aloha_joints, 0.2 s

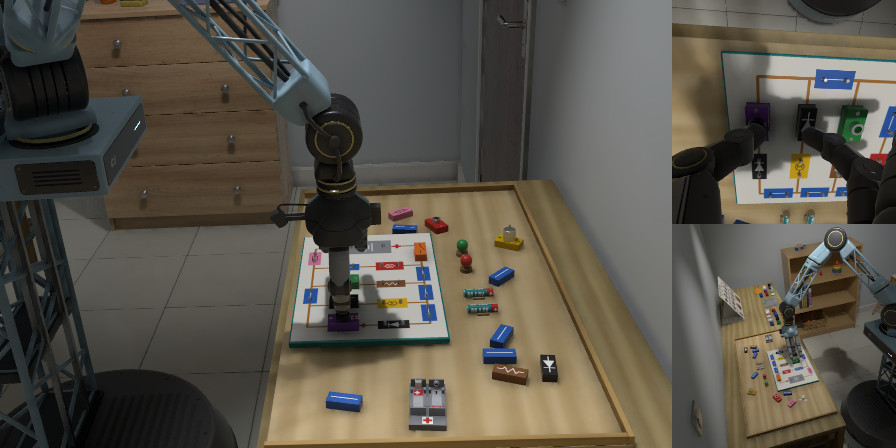R joints 61 45 38 112 -39 38 -86, 575 -302 74, 0 6 -100, 5 100 6, 39, tips 0 -32 175, 30 121 160, 0 30 178, -30 121 160. Torso joints 488. Base. Camera 578 -1379 708, -1 90 -43, 100 -2 -6
[1.067, 0.793, 0.659, 1.960, -0.681, 0.664, -1.504, 0.26, 0.000, -0.032, 0.175, 0.030, 0.121, 0.160, 0.000, 0.030, 0.178, -0.030, 0.121, 0.160, 0.488, 0.000, 0.000, 0.000]

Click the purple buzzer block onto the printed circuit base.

[1.057, 0.819, 0.641, 1.956, -0.694, 0.640, -1.500, 0.26, 0.000, -0.033, 0.176, 0.030, 0.125, 0.156, 0.000, 0.030, 0.178, -0.030, 0.126, 0.156, 0.487, 0.000, 0.000, 0.000]
